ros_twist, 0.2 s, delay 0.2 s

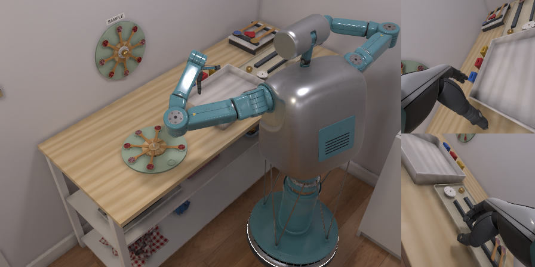R 492 -294 901, -1 0 -100, 78 63 -1, 31, tips 15 24 124, 24 70 125, 6 70 125. L 456 305 972, 0 0 -100, -97 26 0, 96, tips 15 12 123, 21 -106 124, 4 -106 125. Base. Camera -925 999 2120, 65 -33 -68, -47 -88 -2

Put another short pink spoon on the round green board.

right_twist: {linear: {x: 0.173, y: -0.107, z: -0.020}, angular: {x: 0.01, y: 0.01, z: -1.90}}
right_gripper: {position: 0.032}
right_thumb: {thumb_x: 0.000, thumb_y: 0.000, thumb_z: 0.000}
right_index: {index_x: 0.000, index_y: 0.000, index_z: 0.000}
right_middle: {middle_x: 0.000, middle_y: 0.000, middle_z: 0.000}
left_twist: {linear: {x: 0.000, y: 0.000, z: 0.000}, angular: {x: 0.00, y: 0.00, z: 0.00}}
left_gripper: {position: 0.096}
left_thumb: {thumb_x: 0.000, thumb_y: 0.000, thumb_z: 0.000}
left_index: {index_x: 0.000, index_y: 0.000, index_z: 0.000}
left_middle: {middle_x: 0.000, middle_y: 0.000, middle_z: 0.000}
cmd_vel: {linear: {x: 0.000, y: 0.000}, angular: {z: 0.00}}
